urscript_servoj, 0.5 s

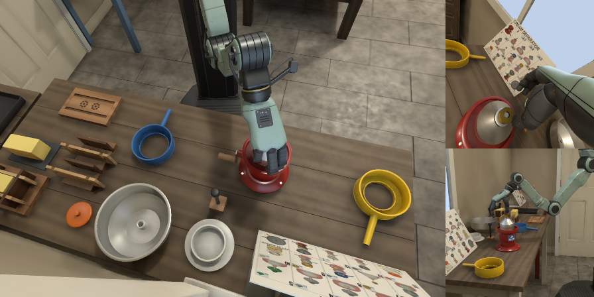R joints -17 38 99 -2 -100 3, 715 207 229, 0 0 -100, 97 23 0, 63, tips 14 19 148, 31 101 150, 8 101 150, -13 48 79. Torso joints 598. Base. Camera 1027 132 847, -46 -6 -88, -2 100 -6
servoj([-0.3000, 0.6632, 1.7221, -0.0400, -1.7380, 0.0500])
rq_move(116)
set_thumb([0.014, 0.019, 0.148])
set_index([0.031, 0.101, 0.150])
set_middle([0.008, 0.101, 0.150])
set_ring([-0.013, 0.048, 0.079])
set_torso([0.598])
set_base([0.000, 0.000, 0.0000])

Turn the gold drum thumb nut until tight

servoj([-0.3552, 0.6738, 1.6959, -0.0720, -1.7275, 0.0884])
rq_move(89)
set_thumb([0.021, 0.007, 0.149])
set_middle([0.008, 0.100, 0.150])
set_base([0.000, 0.000, 0.0010])
